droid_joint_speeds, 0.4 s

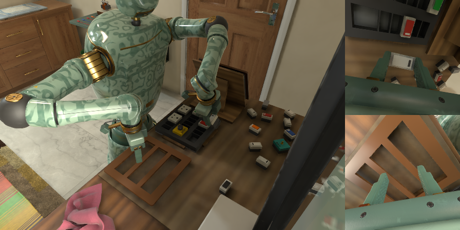R joints 131 78 -122 135 -120 99 -34, 379 -321 111, 0 0 -100, -86 51 0, 57. L joints 123 -8 -116 75 -104 105 43, 512 -17 131, 5 33 -94, -1 94 33, 45. Torso joints 214. Base. Camera 814 -682 740, -46 62 -64, 80 60 -1

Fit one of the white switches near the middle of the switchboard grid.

[0.00, 0.00, 0.00, 0.00, 0.00, 0.00, 0.00, 0.48, 0.14, -0.21, -0.05, 0.38, 0.12, 0.07, -1.33, 0.68, 0.000, 0.000, 0.000, 0.000]
